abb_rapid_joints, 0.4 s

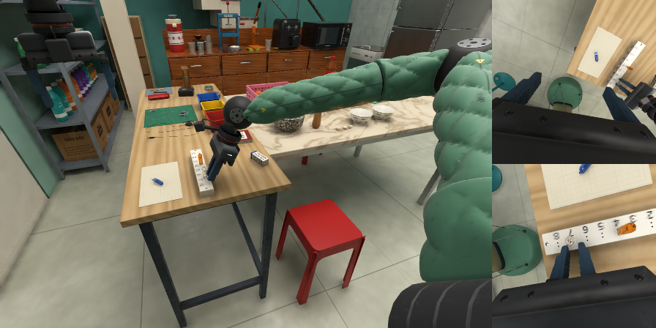R joints 118 60 -124 122 -71 51 -28, 665 -219 840, 8 44 -89, 98 -19 0, 17. L joints 115 30 -93 97 113 -97 68, 737 28 1098, 0 0 -100, 0 -100 0, 110. Torso joints 482. Camera 139 -46 1259, 71 -40 -57, -49 -87 0
T_ROB_R: MoveAbsJ [118.2,59.8,-123.9,121.8,-70.6,50.8,-28.1], vmax, fine, tool0;
T_ROB_R: g_MoveTo 16.5;
T_ROB_L: MoveAbsJ [115.3,29.6,-92.7,97.3,112.7,-96.7,68.5], vmax, fine, tool0;
T_ROB_L: g_MoveTo 110.0;
Set_torso [482.3];

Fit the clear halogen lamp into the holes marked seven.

T_ROB_R: MoveAbsJ [119.7,60.7,-123.3,121.9,-69.2,52.6,-28.7], vmax, fine, tool0;
T_ROB_R: g_MoveTo 16.6;
